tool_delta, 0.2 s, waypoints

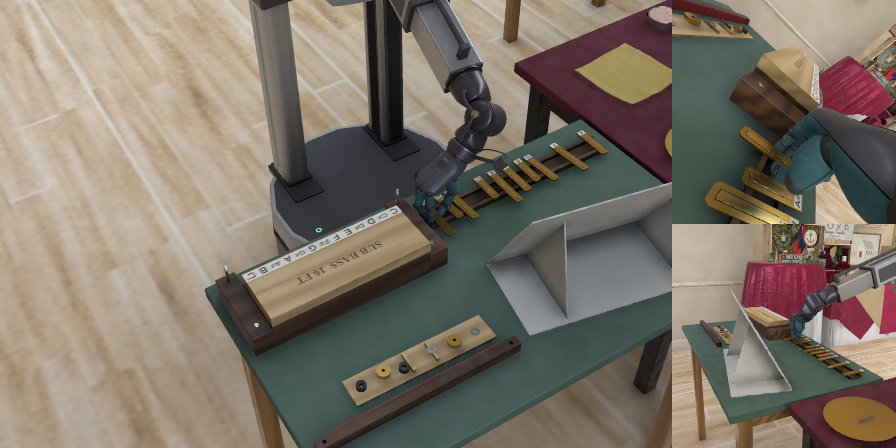R 123 1312 1319, -8 100 -4, -88 -9 -47, 13, tips 16 34 121, 24 62 123, 6 62 122, -8 31 75, -18 31 67. Base. Camera 1334, -5 71 70, 100 7 0

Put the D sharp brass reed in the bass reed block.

R500502484500500500487t501513495i499494498m500492497r500499497l502500496 B500500500
